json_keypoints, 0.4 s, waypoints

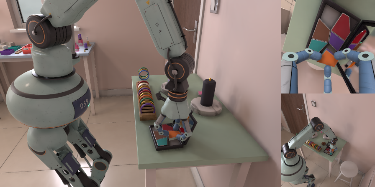R 466 -111 47, -1 0 -100, 95 31 -1, 34, tips 0 -25 132, 22 11 132, -22 11 133. Base. Camera 480 -665 494, -20 86 -46, 98 22 -2
{"arm": {"points": [467.9, -111.2, 167.0, 440.9, -119.2, 47.4, 491.8, -102.8, 46.7], "thumb": [0.0, -25.0, 131.7], "index": [22.0, 11.0, 132.4], "middle": [-21.8, 11.3, 132.6]}, "base": [0.0, 0.0, 0.000]}

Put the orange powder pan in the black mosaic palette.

{"arm": {"points": [467.6, -112.9, 146.2, 448.1, -118.0, 26.3, 485.2, -106.6, 26.1], "thumb": [0.0, -24.7, 131.0], "index": [16.9, 9.5, 130.3], "middle": [-16.9, 10.3, 130.6]}, "base": [-0.3, 0.2, 0.000]}
